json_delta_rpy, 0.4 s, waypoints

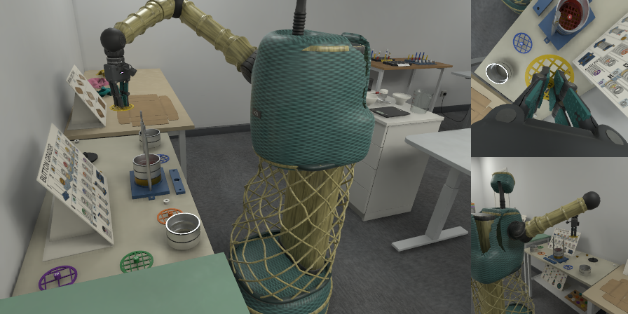R 642 -315 304, -1 0 -100, 91 41 -1, 11. Base. Camera 812 995 698, -42 -79 -45, -89 45 4

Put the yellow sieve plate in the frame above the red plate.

{"arm": {"position": {"x": -38.0, "y": 138.1, "z": 33.2}, "rotation": {"roll": 0.3, "pitch": 0.1, "yaw": 2.5}, "grip": 0.00}}
